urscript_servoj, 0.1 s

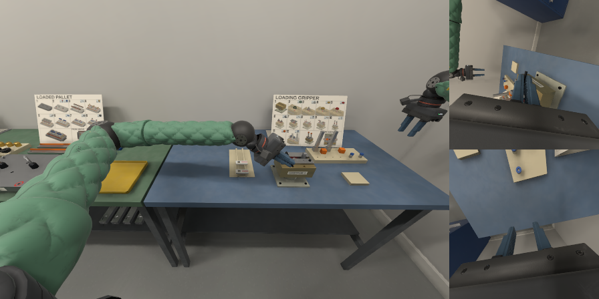R joints 97 53 -90 57 -89 97 82, 930 -658 185, 0 0 -100, 98 21 0, 36. L joints 82 40 -84 126 85 -34 -87, 605 -118 166, 7 -86 -50, -7 50 -86, 4. Torso joints 596. Base. Camera 150 16 522, 79 19 -58, 23 -97 0
servoj([1.6982, 0.9280, -1.5717, 0.9979, -1.5620, 1.6892, 1.4252]) # right
rq_move(172) # right
servoj([1.4375, 0.6903, -1.4653, 2.1984, 1.4771, -0.5987, -1.5249]) # left
rq_move(246) # left
set_torso([0.596])
set_base([0.000, 0.000, 0.0000])

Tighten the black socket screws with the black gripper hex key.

servoj([1.4253, 0.6881, -1.4709, 2.1977, 1.4562, -0.5934, -1.5068]) # left
rq_move(255) # left
